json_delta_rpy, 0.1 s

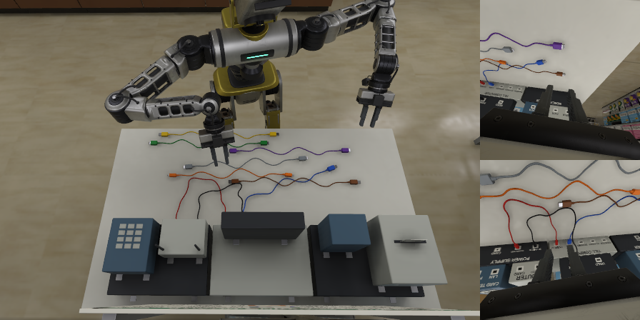R 402 -189 981, 56 1 -83, -1 100 0, 28. L 358 367 979, 56 -20 -80, 35 94 0, 28. Base. Camera 837 -203 1864, -43 8 -90, 20 98 -1

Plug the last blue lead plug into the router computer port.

{"right": {"position": {"x": 5.3, "y": 16.7, "z": -3.5}, "rotation": {"roll": 0.0, "pitch": 0.0, "yaw": 3.4}}}
